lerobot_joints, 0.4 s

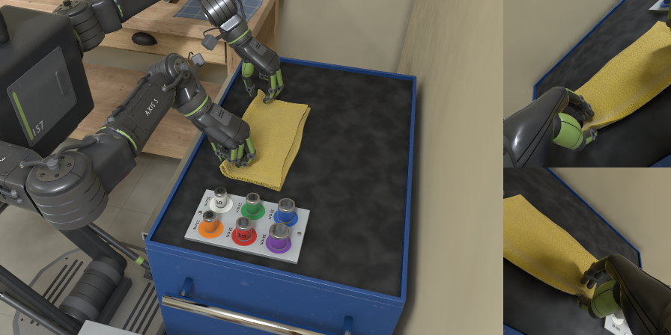R joints 98 11 -88 101 61 -88 85, 475 59 991, 0 0 -100, 100 10 0, 19, tips 15 31 124, 23 65 125, 6 65 125, -10 41 62, -21 39 58. L joints 103 72 -94 122 70 -72 52, 463 289 991, -1 0 -100, -100 2 1, 18, tips 15 -31 124, 24 -64 125, 6 -64 125, -10 -40 62, -22 -40 56. Torso joints 373. Base. Camera 750 -621 1674, -23 68 -70, 95 32 0
{"right_j1.pos": 97.7, "right_j2.pos": 11.3, "right_j3.pos": -88.0, "right_j4.pos": 101.4, "right_j5.pos": 61.0, "right_j6.pos": -88.2, "right_j7.pos": 84.7, "right_grip.pos": 20, "right_thumb_x.pos": 15.0, "right_thumb_y.pos": 30.6, "right_thumb_z.pos": 123.8, "right_index_x.pos": 23.4, "right_index_y.pos": 65.0, "right_index_z.pos": 125.4, "right_middle_x.pos": 6.1, "right_middle_y.pos": 64.5, "right_middle_z.pos": 125.0, "right_ring_x.pos": -9.7, "right_ring_y.pos": 40.5, "right_ring_z.pos": 62.0, "right_little_x.pos": -21.2, "right_little_y.pos": 38.7, "right_little_z.pos": 57.6, "left_j1.pos": 103.3, "left_j2.pos": 71.9, "left_j3.pos": -93.6, "left_j4.pos": 121.5, "left_j5.pos": 70.0, "left_j6.pos": -71.6, "left_j7.pos": 51.8, "left_grip.pos": 19, "left_thumb_x.pos": 14.9, "left_thumb_y.pos": -30.9, "left_thumb_z.pos": 124.2, "left_index_x.pos": 24.0, "left_index_y.pos": -63.6, "left_index_z.pos": 125.1, "left_middle_x.pos": 6.4, "left_middle_y.pos": -64.1, "left_middle_z.pos": 124.7, "left_ring_x.pos": -9.7, "left_ring_y.pos": -40.5, "left_ring_z.pos": 62.2, "left_little_x.pos": -21.7, "left_little_y.pos": -39.7, "left_little_z.pos": 56.4, "t1.pos": 373.2, "forward.pos": 0.0, "left.pos": 0.0, "turn_left.pos": 0.0}

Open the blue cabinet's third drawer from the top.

{"right_j1.pos": 98.0, "right_j2.pos": 11.3, "right_j3.pos": -87.6, "right_j4.pos": 101.6, "right_j5.pos": 61.5, "right_j6.pos": -88.5, "right_j7.pos": 84.7, "right_grip.pos": 24, "right_thumb_x.pos": 15.0, "right_thumb_y.pos": 27.4, "right_thumb_z.pos": 123.8, "right_index_x.pos": 23.5, "right_index_y.pos": 65.9, "right_index_z.pos": 124.9, "right_middle_x.pos": 6.2, "right_middle_y.pos": 65.8, "right_middle_z.pos": 125.0, "right_ring_x.pos": -9.7, "right_ring_y.pos": 40.5, "right_ring_z.pos": 64.7, "right_little_x.pos": -21.0, "right_little_y.pos": 38.7, "right_little_z.pos": 58.9, "left_j1.pos": 103.6, "left_j2.pos": 72.1, "left_j3.pos": -93.3, "left_j4.pos": 121.7, "left_j5.pos": 70.5, "left_j6.pos": -72.1, "left_j7.pos": 51.6, "left_grip.pos": 24, "left_thumb_x.pos": 14.9, "left_thumb_y.pos": -27.6, "left_thumb_z.pos": 124.2, "left_index_x.pos": 23.9, "left_index_y.pos": -66.3, "left_index_z.pos": 125.3, "left_middle_x.pos": 6.3, "left_middle_y.pos": -66.1, "left_middle_z.pos": 124.8, "left_ring_x.pos": -9.7, "left_ring_y.pos": -40.5, "left_ring_z.pos": 64.8, "left_little_x.pos": -21.5, "left_little_y.pos": -39.6, "left_little_z.pos": 58.5, "t1.pos": 373.2, "forward.pos": 0.0, "left.pos": 0.1, "turn_left.pos": 0.0}
